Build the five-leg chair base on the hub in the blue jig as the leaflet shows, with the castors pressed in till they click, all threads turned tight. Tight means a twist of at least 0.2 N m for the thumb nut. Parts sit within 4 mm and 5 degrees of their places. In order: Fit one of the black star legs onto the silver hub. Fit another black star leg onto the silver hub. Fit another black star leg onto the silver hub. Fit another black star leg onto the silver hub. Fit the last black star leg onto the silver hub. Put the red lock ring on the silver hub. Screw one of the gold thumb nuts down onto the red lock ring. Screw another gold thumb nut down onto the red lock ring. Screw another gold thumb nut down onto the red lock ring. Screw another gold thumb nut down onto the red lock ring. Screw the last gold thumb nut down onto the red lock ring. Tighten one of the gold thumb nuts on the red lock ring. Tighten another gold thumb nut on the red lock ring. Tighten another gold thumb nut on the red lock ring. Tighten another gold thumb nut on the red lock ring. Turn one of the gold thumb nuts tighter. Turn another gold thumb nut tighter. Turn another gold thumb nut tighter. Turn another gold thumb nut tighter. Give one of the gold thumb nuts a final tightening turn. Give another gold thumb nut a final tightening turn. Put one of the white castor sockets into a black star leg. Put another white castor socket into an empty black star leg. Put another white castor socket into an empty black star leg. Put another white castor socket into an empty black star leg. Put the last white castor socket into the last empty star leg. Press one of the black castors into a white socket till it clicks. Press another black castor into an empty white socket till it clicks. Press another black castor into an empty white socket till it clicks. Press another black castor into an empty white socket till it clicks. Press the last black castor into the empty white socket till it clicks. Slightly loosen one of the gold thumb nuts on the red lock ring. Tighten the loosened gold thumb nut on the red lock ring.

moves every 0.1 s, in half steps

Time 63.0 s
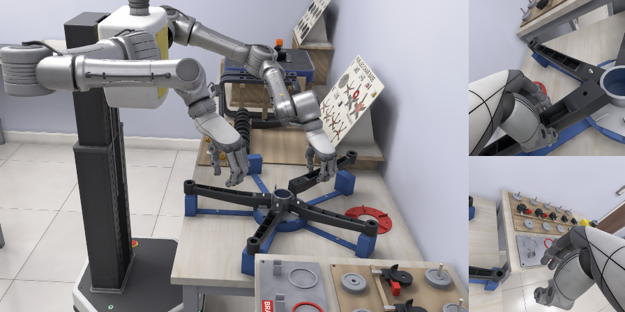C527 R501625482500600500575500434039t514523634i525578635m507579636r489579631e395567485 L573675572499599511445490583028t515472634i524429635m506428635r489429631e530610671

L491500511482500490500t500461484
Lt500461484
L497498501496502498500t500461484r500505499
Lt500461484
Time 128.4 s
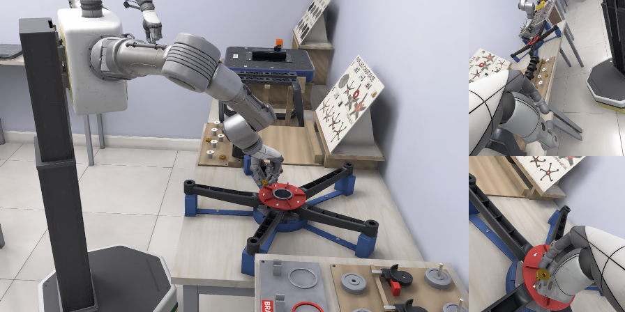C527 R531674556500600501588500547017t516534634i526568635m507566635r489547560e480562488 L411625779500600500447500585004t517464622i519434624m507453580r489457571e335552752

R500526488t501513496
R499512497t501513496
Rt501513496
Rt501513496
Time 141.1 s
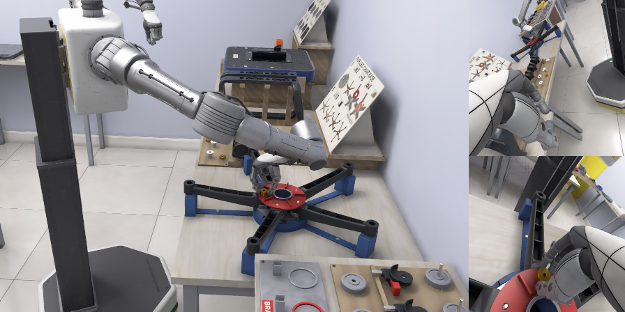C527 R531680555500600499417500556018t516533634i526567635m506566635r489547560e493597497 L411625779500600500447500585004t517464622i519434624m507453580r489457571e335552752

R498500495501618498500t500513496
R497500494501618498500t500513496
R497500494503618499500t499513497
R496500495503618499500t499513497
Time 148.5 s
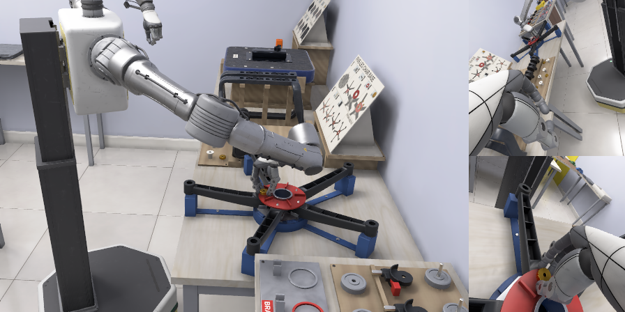C527 R531680555500600499431500573017t516533634i526567635m506566635r488547560e489597493 L411625779500600500447500585004t517464622i519434624m507453580r489457571e335552752

R498500495501618498500t500513496
R498500495501618498500t499513497
R497500494502618496500t499512497
R496500495502614496500t499512496
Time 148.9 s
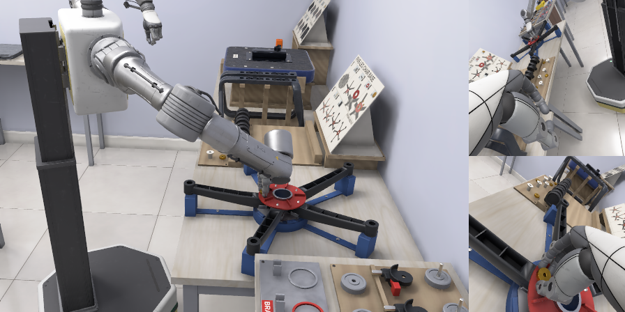C527 R531680555499600499511501599017t516534634i526567635m506566635r488547560e476587482 L411625779500600500447500585004t517464622i519434624m507453580r489457571e335552752

R497500496502590496500t499512496
R497500496502558496500t499512497
R497500496501530498500t499512497
Rt499512497i498492498
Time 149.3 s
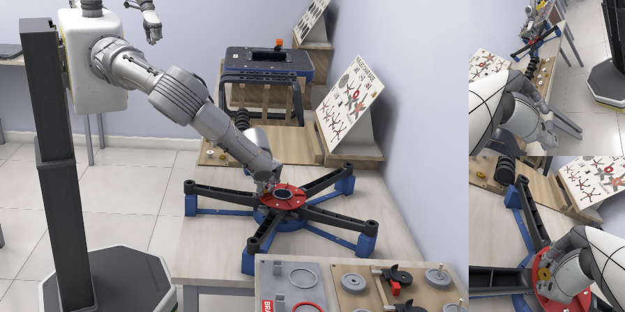C527 R531680555500600500556500583017t516534634i526567635m506566635r488547560e474578481 L411625779500600500447500585004t517464622i519434624m507453580r489457571e335552752

Rt499512497
Rt499512497
Rt499509497i499494498m500495498
R499498497t500503499i500498499m500498499
Rt500499500i500501500m500501500
R496496498
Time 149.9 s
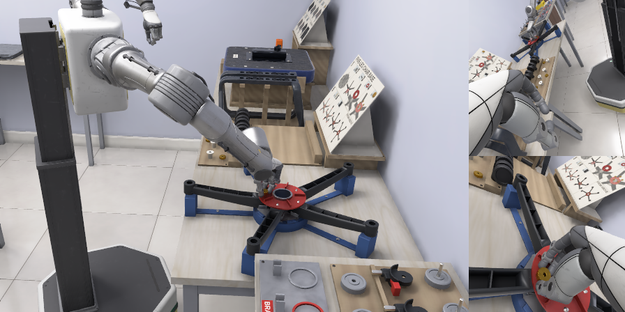C527 R531680555500600500556500583018t516533634i526569636m506567635r488547560e474578481 L411625779500600500447500585004t517464622i519434624m507453580r489457571e335552752

R496492498500496500500t500499500i500501500m500501500
R498488499500474500500t500499500m500501500
R499486497500444500500t500497500i500502500m500502500
R499490497501416498500i500503500m500502499
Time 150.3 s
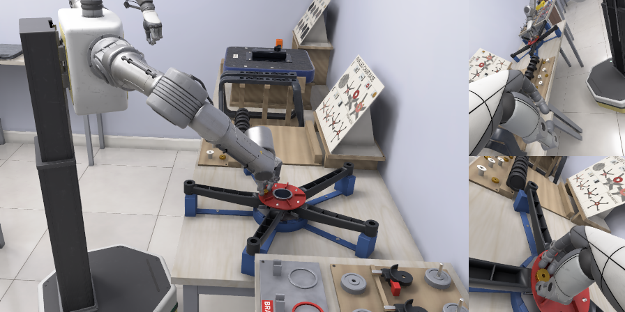C527 R530678554500600499538501592022t516532634i526570636m506571636r488547560e473580481 L411625779500600500447500585004t517464622i519434624m507453580r489457571e335552752

R500496500501394498500i500502500
R503498499500384500500r500499502
R504498500499384502500i499500500m500501500r500499505
R502498501499384502500t500499500r500499506
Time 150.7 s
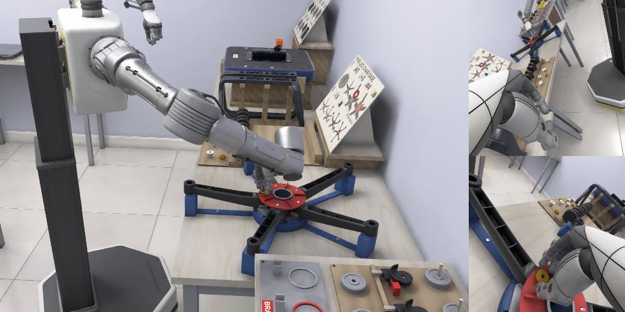C527 R531678554501600501458500591025t515530634i526572636m506572635r489546562e482593487 L411625779500600500447500585004t517464622i519434624m507453580r489457571e335552752

R500498500497382501500r501499506e579536573
R500498500496382500500r501499505
R502498501496382500500m501500500r501498504
R501500503496384500500r500499503
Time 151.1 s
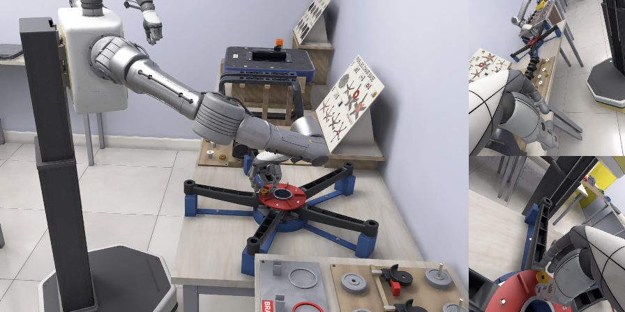C527 R531678555501600502403500526027t515529634i525572636m506572635r490544570e496598501 L411625779500600500447500585004t517464622i519434624m507453580r489457571e335552752

R500498500496384500500
R500498500496382500500
R500498500496382498500
R500498500496382498500
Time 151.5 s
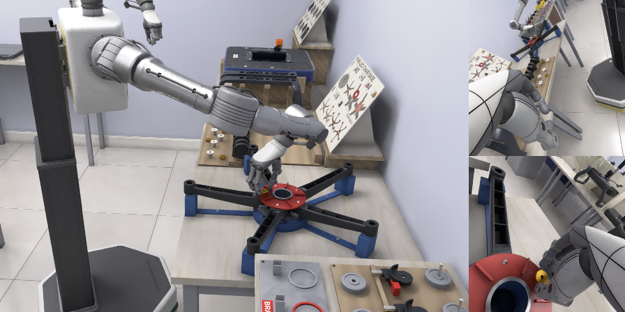C527 R531678555499600502418501443027t515529634i525572636m507572635r489544571e503597510 L411625779500600500447500585004t517464622i519434624m507453580r489457571e335552752

R500498500496384498500
R500498500497384496500
R501498498497382496500e502460496
R499498497499382497500
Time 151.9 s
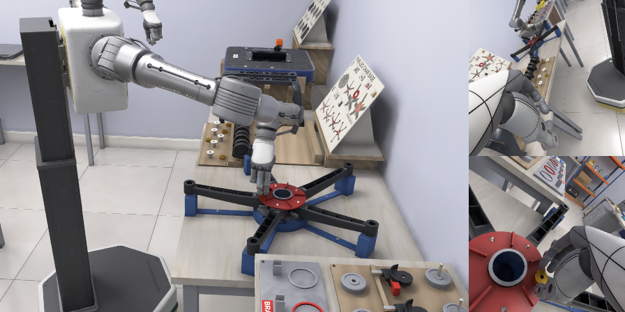C527 R531678555499600501490500400027t515529634i525572636m507572635r489544571e505590511 L411625779500600500447500585004t517464622i519434624m507453580r489457571e335552752

R498498499499382497500
R498498499501384498500
R499498497501384498500
R499498497501384498500
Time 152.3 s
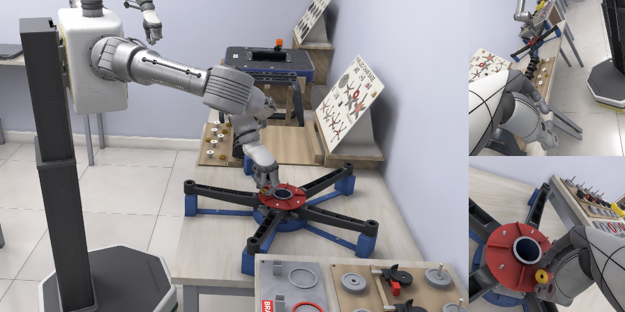C527 R530678555499600500570501428027t515529634i525572636m507572635r489544571e498581502 L411625779500600500447500585004t517464622i519434624m507453580r489457571e335552752

R499498497501386498500
R498500499503402499500
R498504499504426497500
R499508497504458497500
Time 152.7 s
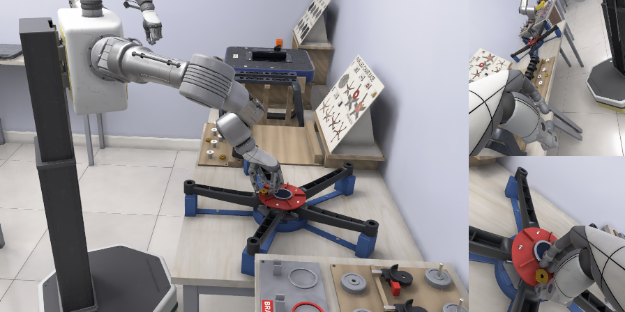C527 R530678555499600498600500491027t515529634i525572636m507572635r489544571e487573492 L411625779500600500447500585004t517464622i519434624m507453580r489457571e335552752

R499510497
R498508499
hold
hold
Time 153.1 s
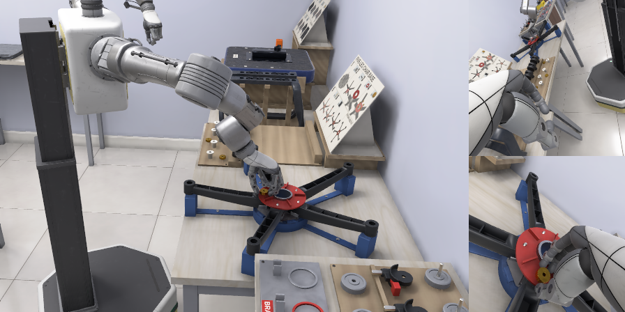C527 R530680555500600499600500498026t515529634i525572636m507572635r489544571e486573491 L411625779500600500447500585004t517464622i519434624m507453580r489457571e335552752

hold
R500500500500502500500t500503501i500496500m500498501
R500500500500504500500t501504501i500495500m500496501
R500500500500506500500t501505500i500494499m500496500
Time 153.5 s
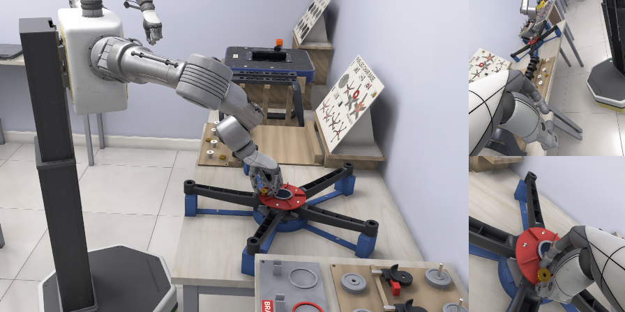C527 R530680555500600500600500496021t515532635i525569636m507569636r489544571e487574491 L411625779500600500447500585004t517464622i519434624m507453580r489457571e335552752

R498500499500508500500t501506500i500497500m500495500
R498498499500514500500t500501500i500499500m500494500e511500509
R498498499500520500500t500502499m500499500
R498500499500534500500t501508497i499496498m499498498r500500499
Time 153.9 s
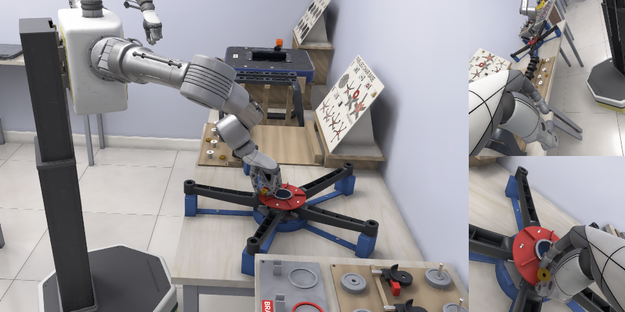C527 R531680555500600500599500483020t515532635i526568636m507567636r489544571e489574493 L411625779500600500447500585004t517464622i519434624m507453580r489457571e335552752

R498500499500552500500t502514496i499493498m499496497r500500497
R500500500500580500500t502517495i499492497m499493497
R502500501500604500500t501516496i499492498m500494498r500500497
R502498501500614500500t501516496r500500497e557548563
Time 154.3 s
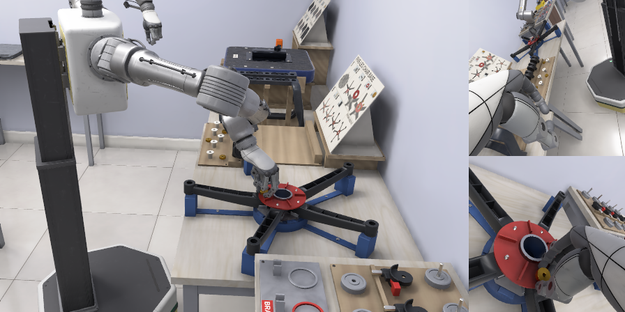C527 R530680555500600501577501436017t516533634i526567635m506565635r489544568e497582500 L411625779500600500447500585004t517464622i519434624m507453580r489457571e335552752

R502498501497618501500t501516495m500496498r500500497
R503500499497618501500t501516495r500500497
R503500499499616502500t501516495r500501497
R504500497500616500500t501516495r500501497
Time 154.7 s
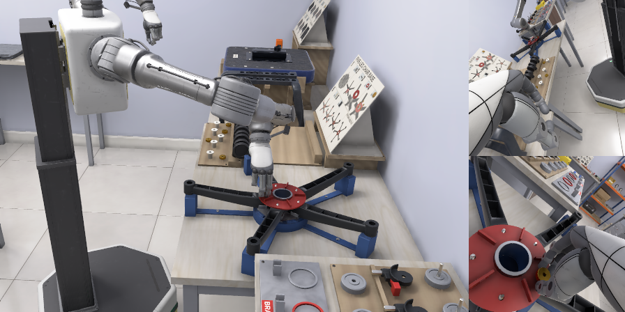C527 R530680555500600501500501400017t516533634i526567636m506566635r489544564e504591510 L411625779500600500447500585004t517464622i519434624m507453580r489457571e335552752

R504500497500618500500t501516495r500501497
R503500495500618500500t501516496m500495498
R503500495500618500500t501515496r500501498e495522497
R503500495500618500500t501515496
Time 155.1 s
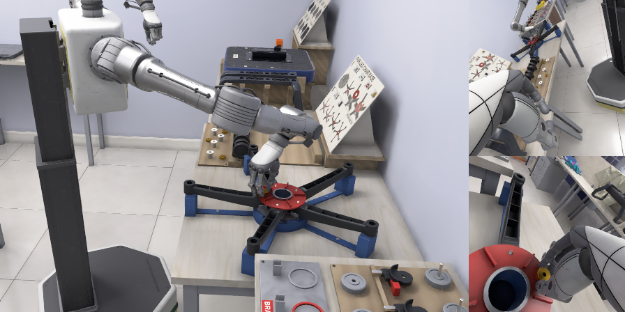C527 R531680556500600500417500444017t516534634i526568636m507566635r489546561e505598512 L411625779500600500447500585004t517464622i519434624m507453580r489457571e335552752

R501500494500618500500t501515496r500501499
R502500492503618499500t501515496
R500500491503618499500t501515495
R499500493500618500500t501514495i498491497
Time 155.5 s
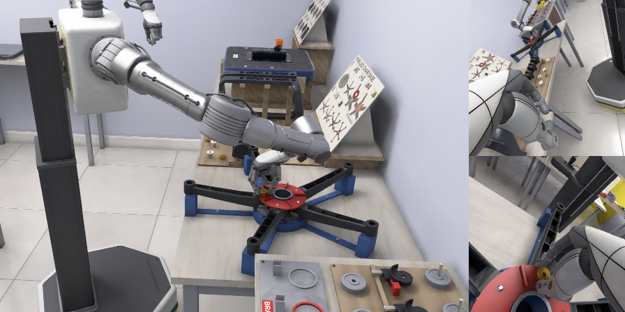C527 R531680555500600500401500516017t516534635i526568636m507566635r489546560e498601504 L411625779500600500447500585004t517464622i519434624m507453580r489457571e335552752

R498500492500618500500t500515495
R498500492503616499500t500515496
R498500492504618497500t500515496
R497500494501618498500t500515496
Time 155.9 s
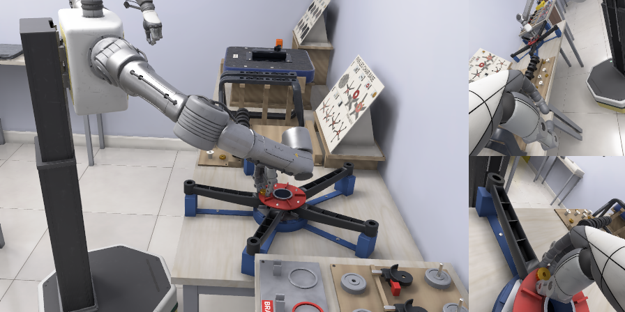C527 R531680555500600499458501591017t516534634i525568635m507566635r489546560e485597490 L411625779500600500447500585004t517464622i519434624m507453580r489457571e335552752

R497500494501620498500t500515496
R497500494502618496500t500515496
R496500495502614496500t500515496i499492498
R495500497504590497500t500514496
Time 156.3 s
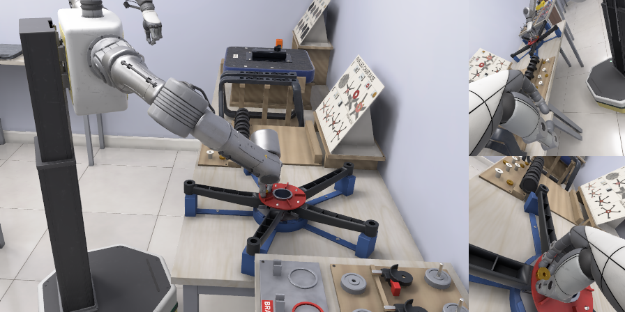C527 R531680555500600499539501592017t516534635i526568636m507566635r489546560e473585481 L411625779500600500447500585004t517464622i519434624m507453580r489457571e335552752

R496500498503560499500t500514496
R496500498501530498500t500514495
Rt500514495i498491497
Rt500514496
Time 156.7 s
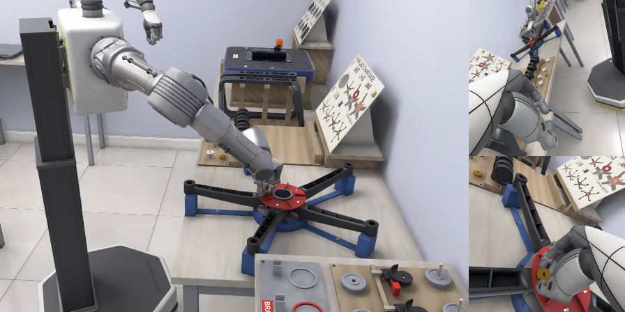C527 R531680555500600500556500583017t516534634i526568636m507566635r489546560e473579481 L412625779500600500447500585004t517464622i519434624m507453580r489457571e335552752

R496500498500500500500t500515496
Rt500511497i499493498m500496498
Rt500504499i500498499m500499499
R496498498t500499500i501500500m500501500
R496496498i500501500
R496492498500496500500t500499500m500501500
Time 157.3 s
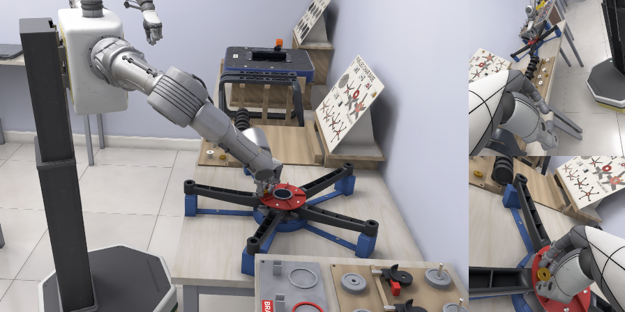C527 R531680555500600500556500583020t516532634i526570636m507568635r489546560e473579481 L411625779500600500447500585004t517464622i519434624m507453580r489457571e335552752

R498488499500474500500t500499500i499501500
R498486499500446500500t500497500i500503500m500502500
R499490497500416500500t499497500i500503500m500503500
R501496498500394500500
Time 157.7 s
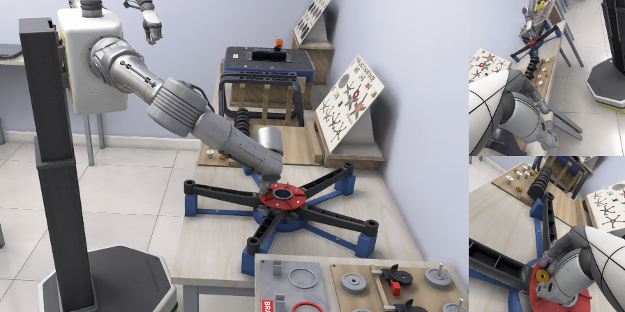C527 R530678555500600499511501599026t515530634i526573636m507571635r489546560e473585481 L411625779500600500447500585004t517464622i519434624m507453580r489457571e335552752

R503500499500384500500r500500501
R503500499500382500500m500501500r500498505
R500498500499384502500i500499500r500497507
R500498500497384501500r500497507
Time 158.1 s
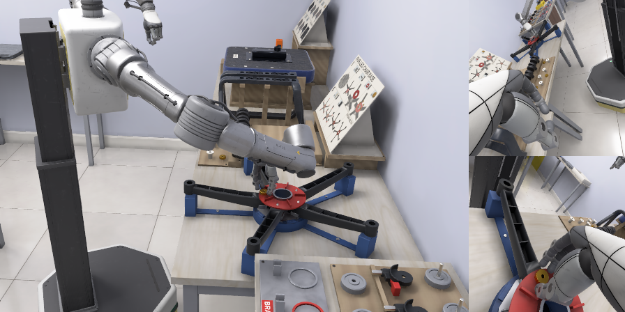C527 R531678555501600502432499573027t515529634i526573636m507572635r489544566e485597490 L412625779500600500447500585004t517464622i519434624m507453580r489457571e335552752

R500498500496382500500r500499506
R500498500496382500500
R502498501496382500500e563500571
R502498501496382500500r500500501
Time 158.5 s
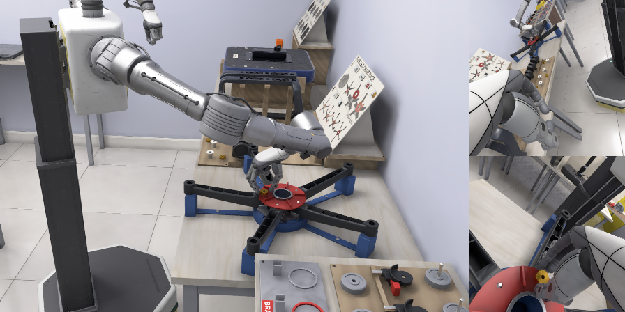C527 R531678555501600503400500505027t515529634i526572636m507572635r489543570e498600504 L411625779500600500447500585004t517464622i519434624m507453580r489457571e335552752

R500498500496382500500
R500498500494382499500e532480541
R500498500495384497500e529462534
R498498499496388498500
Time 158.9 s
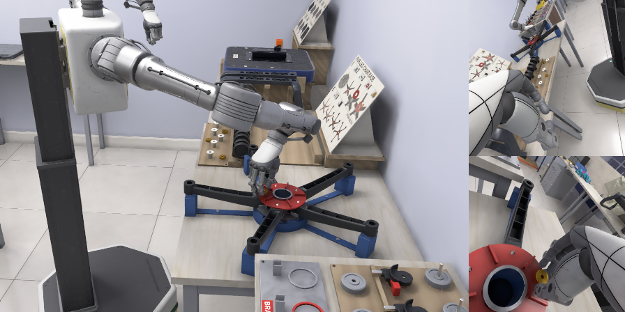C527 R531678555499600501440501420027t515529634i526572636m507572635r489543571e505595512 L411625779500600500447500585004t517464622i519434624m507453580r489457571e335552752

R499500497498404499500
R501506498498428499500
R501510498499460497500
R499512497499486497500
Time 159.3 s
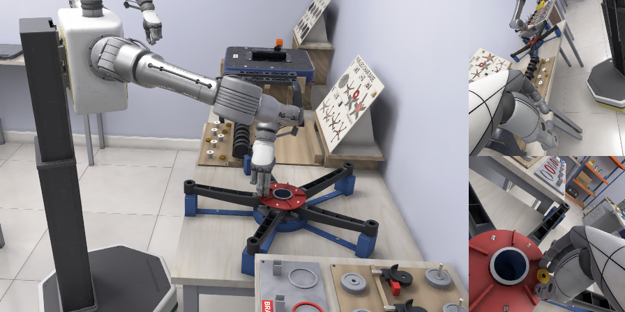C527 R531679555499600500480500402027t515529634i526572636m507572635r489543571e506591512 L411625779500600500447500585004t517464622i519434624m507453580r489457571e335552752

R499508497
hold
hold
R498500499500502500500t501504500i500495500m500496500
R498500499500504500500t501506500i500494500m500495500
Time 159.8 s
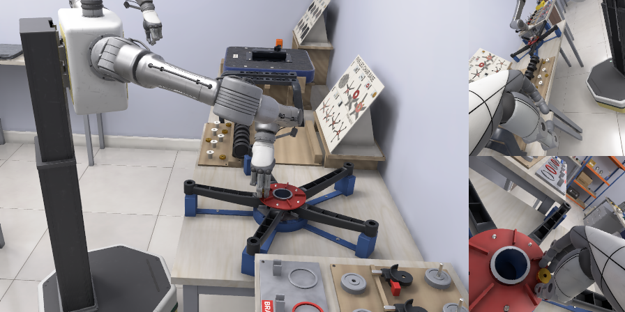C527 R531680555500600500480500402026t515530634i526571636m507571635r489543571e506592512 L411625779500600500447500585004t517464622i519434624m507453580r489457571e335552752

R498500499500506500500i500494500m500495500
R499500497500510500500t500503500i500496500m500495500
R499500497500514500500t500505499i499496499m500497499
R498500499500518500500t501511497i499494498m500496498r500501498
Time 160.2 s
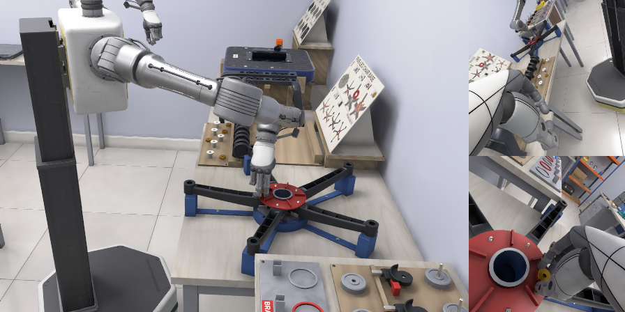C527 R531680555500600500473500404019t515532635i526567636m507568636r489543571e506592513 L411625779500600500447500585004t517464622i519434624m507453580r489457571e335552752

R498500499500534500500t502516495i498492497m500494497r500500497
R499500497500552500500t501513496i499493498m500495498r500500497
R499500497500578500500t501511497i499494498m500496498r500500497e499516502
R499500497500600500500t501512497i499493498r500500497
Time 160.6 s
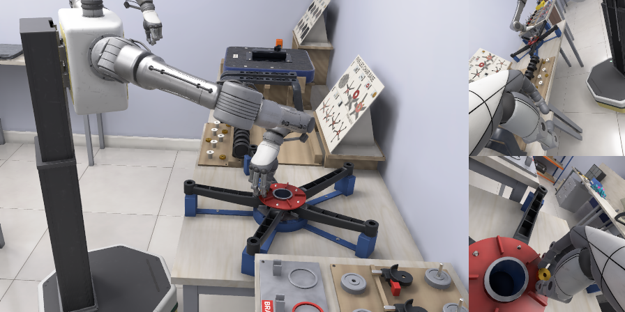C527 R531680555500600500438500421017t516534634i526567636m507567635r489543567e506595513 L411625779500600500447500585004t517464622i519434624m507453580r489457571e335552752

R499500497501610498500t501513496m500495498r500500497
R500500496503612499500t501514495i498492497r500501497
R498500495503612499500t501514496r500501497
R498500495503614499500t501514496r500501497
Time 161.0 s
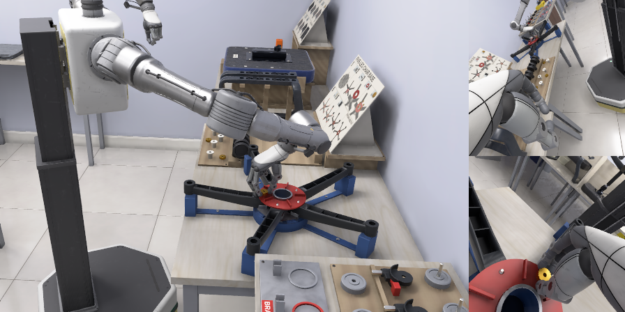C527 R531680555500600500402500481017t516534634i526567636m507567635r489544564e501599507 L411625779500600500447500585004t517464622i519434624m507453580r489457571e335552752

R497500496501614498500t501514496
R497500496500614500500t501514496r500501498
R497500496503612499500t501514496
R497500496503612499500t501514496r500501499e434468434
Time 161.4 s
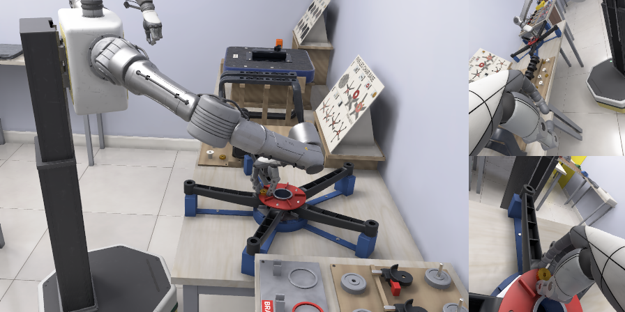C527 R531680555500600499427501569017t516534634i526567635m507567635r489545561e490598494 L411625779500600500447500585004t517464622i519434624m507453580r489457571e335552752

R496500495503612499500t501514496r500501499
R496500495503614499500t501514496
R497500496502614496500t501514496
R495500497502610496500t501514496
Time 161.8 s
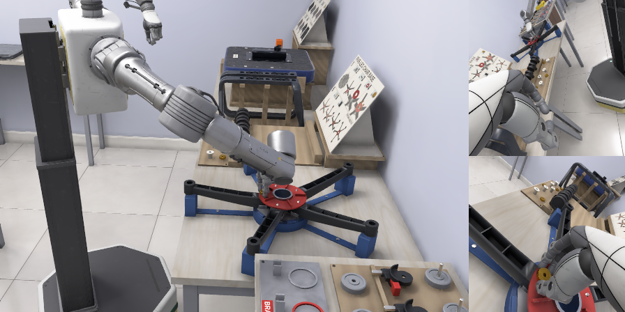C527 R531680555499600499503501600017t516534634i526566635m507567635r489546560e477588483 L411625779500600500447500585004t517464622i519434624m507453580r489457571e335553752

R496500498501586498500t501514496
R496500498501558498500t501513496
R496500498501530498500t501513496m500494497
Rt501513496
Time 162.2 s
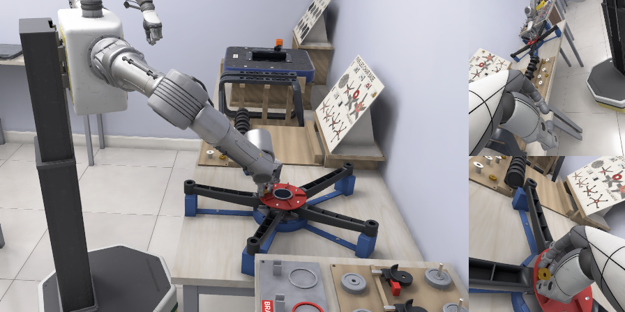C527 R531680555500600499546501589017t516534634i526567635m507567635r489546560e473580481 L411625779500600500447500585004t517464622i519434624m507453580r489457571e335553752

Rt501513496
Rt501513496
Rt501510497i499494498m500495498
Rt500503499i499498499m500498499
R496498498t500499500i500501500m500501500
hold
R498492499t500499500
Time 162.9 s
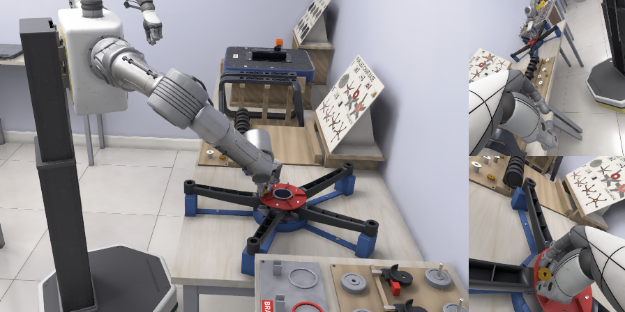C527 R530680555500600500548500588020t516533634i527569635m507569635r489546560e473580481 L411625779500600500447500585004t517464622i519434624m507453580r489457571e335553752

R499476502t500499500i500501500m500501500
R497456510500498500500t499497500i500503500m500502500
R498444533500492500500t499493500i500507500m500507500r500499503
R498444561500488500500i499506500m500506500r500498506
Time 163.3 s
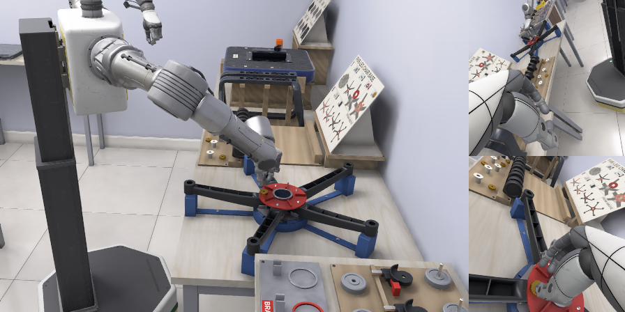C527 R530671560500600500544500590029t515528634i527573635m507574635r489546562e473575481 L411625779500600500447500585004t517464622i519434624m507453580r489457571e335553752

R500464582500482500500r500498508
R499484598500480500500r500498507
R495496605500478500500r500499505
R491498604502478501500
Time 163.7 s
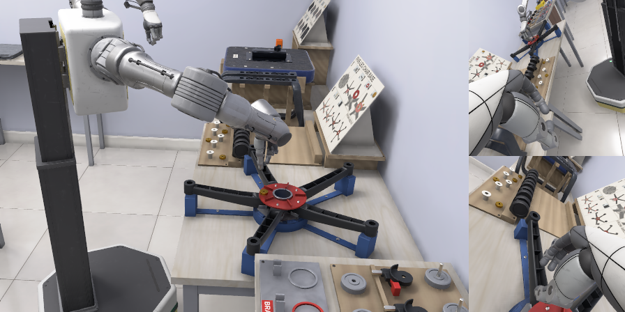C527 R530668581500600499530501595034t514526634i526575635m507576635r489543570e484580488 L412625779500600500447500585004t517464622i519434624m507453580r489457571e335553752

R484498603502476501500r500500502
R480496603500476500500
R472496601501478498500
R464498599501478498500
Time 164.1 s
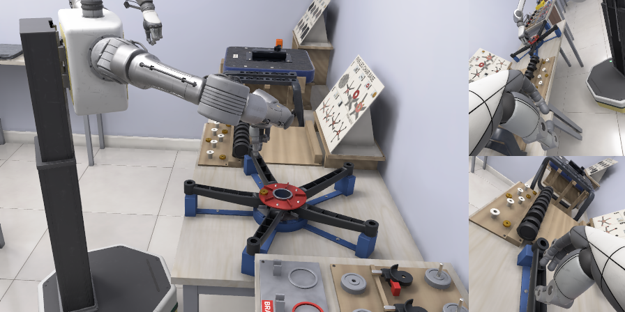C527 R525668603501600500514500599034t514526634i526575635m507576635r489543571e497587501 L411625779500600500447500585004t517464622i519434624m507453580r489457571e335552752

R455498594502476501500
R450498591502476501500e550516571
R443498587500478500500e546516573
R438496584500478500500e542518573
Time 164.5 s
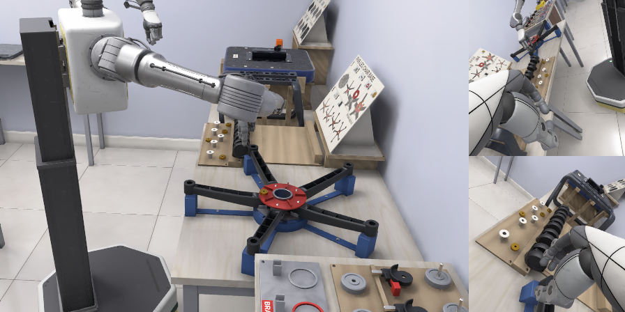C527 R514668623500600499496501600034t514526634i526575635m507576635r489543571e508591515 L411625779500600500447500585004t517464622i519434624m507453580r489457571e335552752

R434498582502478501500
R435500581502478501500
R442514573500480500500
R450528562501484498500
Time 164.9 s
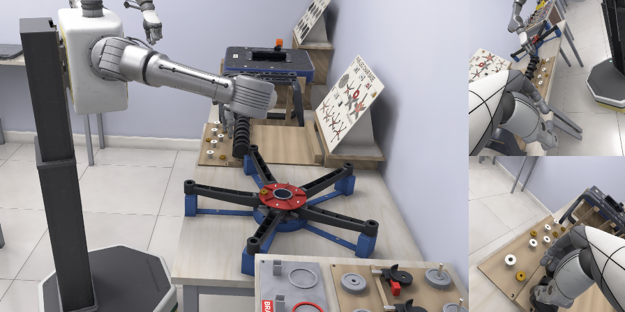C527 R501670640500600499481501598034t514526634i526575635m507576635r489543571e515596532 L411625779500600500447500585004t517464622i519434624m507453580r489457571e335552752

R465546542503488499500
R479556522502492501500
R490562506
R496558498e495534513
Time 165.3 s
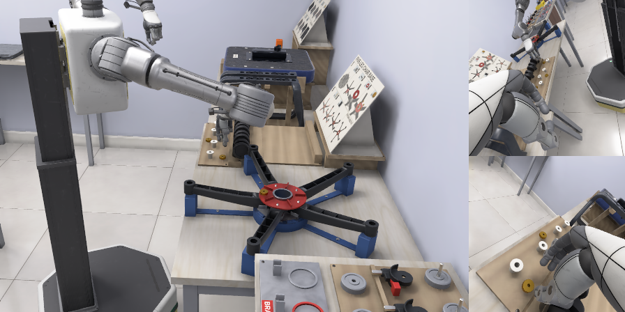C527 R497683645500600499476500597034t514526634i526575635m507576635r489543571e516605540 L411625779500600500447500585004t517464622i519434624m507453580r489457571e335552752

R499546497
R499532497
R496516498
hold
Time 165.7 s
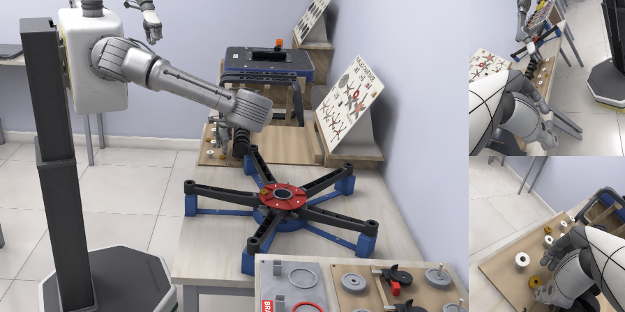C527 R497689645500600500476500597034t514526634i526575635m507576635r489543571e515609541 L411625779500600500447500585004t517464622i519434624m507453580r489457571e335552752

hold
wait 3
R500498496
hold
R499498497
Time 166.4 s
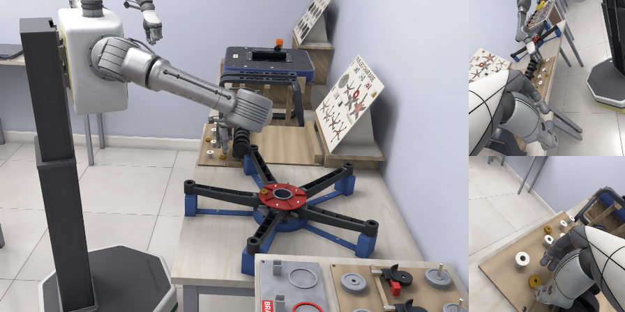C527 R497688645500600500476500597034t514526634i526575635m507576635r489543571e515609541 L411625779500600500447500585004t517464622i519434624m507453580r489457571e335552752

hold
hold
R498512499
R500524500
R500528500
